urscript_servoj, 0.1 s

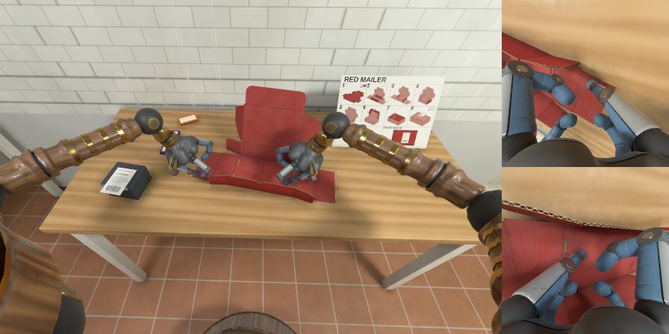R joints 39 68 -91 94 88 -72 2, 676 -26 30, -9 43 -90, 65 71 28, 26, tips 0 -12 184, 34 0 132, 0 34 132, -34 0 132. L joints 71 73 -99 105 89 -65 -2, 659 299 35, 14 -43 -89, -81 47 -35, 32, tips 0 18 186, 34 0 132, 0 -34 132, -35 0 132. Torso joints 266. Base. Camera 113 15 728, 64 11 -76, 17 -99 0
servoj([0.6728, 1.1948, -1.5914, 1.6405, 1.5283, -1.2620, 0.0322]) # right
rq_move(221) # right
set_thumb([0.000, -0.012, 0.184]) # right
set_index([0.034, 0.000, 0.132]) # right
set_middle([0.000, 0.034, 0.132]) # right
set_ring([-0.034, 0.000, 0.132]) # right
servoj([1.2338, 1.2804, -1.7231, 1.8303, 1.5497, -1.1280, -0.0316]) # left
rq_move(213) # left
set_thumb([0.000, 0.018, 0.186]) # left
set_index([0.034, 0.000, 0.132]) # left
set_middle([0.000, -0.034, 0.132]) # left
set_ring([-0.035, 0.000, 0.132]) # left
set_torso([0.266])
set_base([0.000, 0.000, 0.0000])

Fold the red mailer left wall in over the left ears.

servoj([0.6840, 1.1895, -1.5962, 1.6901, 1.4466, -1.2123, 0.2680]) # right
rq_move(208) # right
set_thumb([0.000, -0.021, 0.187]) # right
servoj([1.2372, 1.2834, -1.7015, 1.8319, 1.5626, -1.1221, -0.0663]) # left
rq_move(206) # left
set_index([0.035, -0.001, 0.132]) # left
set_ring([-0.034, 0.001, 0.132]) # left
